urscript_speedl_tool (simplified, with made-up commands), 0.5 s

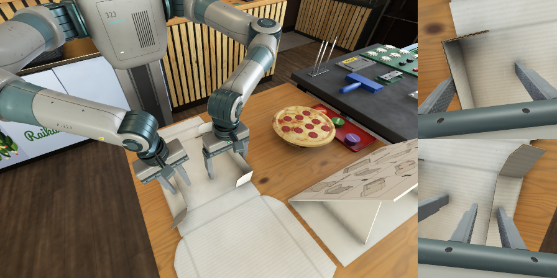R -119 535 323, 17 98 8, -87 19 -45, 40. L 28 555 398, 2 100 1, -89 2 -45, 109. Base. Camera 571, -4 72 69, 100 6 0

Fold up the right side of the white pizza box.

right: speedl(in_tool([0.001, 0.000, 0.001, 0.00, 0.00, 0.00]), a=5)
right: rq_move(175)
left: speedl(in_tool([0.001, 0.000, 0.001, 0.00, 0.00, 0.00]), a=5)
left: rq_move(35)
set_base([0.000, 0.000, 0.000])
